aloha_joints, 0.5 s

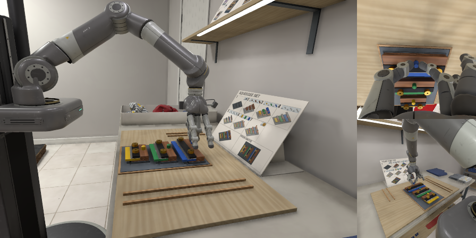R joints -31 48 -47 96 22 63 38, 641 -36 83, 0 -5 -100, 10 -99 5, 11, tips 0 -19 176, 30 110 168, 0 16 178, -30 110 168. Torso joints 734. Base. Camera 448 -776 341, 16 96 -23, 99 -16 4
[-0.546, 0.837, -0.828, 1.672, 0.376, 1.099, 0.655, 0.07, 0.000, -0.019, 0.176, 0.030, 0.110, 0.168, 0.000, 0.016, 0.178, -0.030, 0.110, 0.168, 0.734, 0.000, 0.000, 0.000]

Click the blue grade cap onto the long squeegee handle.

[-0.540, 0.853, -0.816, 1.675, 0.396, 1.078, 0.655, 0.00, 0.000, -0.015, 0.175, 0.030, 0.110, 0.168, 0.000, 0.010, 0.176, -0.030, 0.110, 0.168, 0.734, 0.000, 0.000, 0.000]
